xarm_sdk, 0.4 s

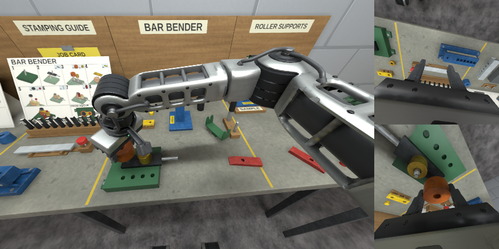R 362 177 104, 16 31 -94, -89 46 0, 58. L 284 473 197, 17 0 -99, 0 100 0, 54. Base. Head -3 42. Camera 124 -4 411, 74 -4 -67, -5 -100 0
right.set_servo_cartesian([362.0, 176.7, 103.8, 180.0, 20.6, -117.4])
right.set_gripper_position(447)
left.set_servo_cartesian([284.0, 473.1, 197.0, -180.0, 9.7, -179.9])
left.set_gripper_position(420)
base.move(0.0, 0.0, 0.0)
head.move(-3.1, 42.0)

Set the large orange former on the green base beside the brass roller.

right.set_servo_cartesian([362.8, 176.7, 102.2, 180.0, 20.5, -117.4])
right.set_gripper_position(369)
left.set_servo_cartesian([283.6, 472.8, 197.4, -180.0, 9.8, -179.9])
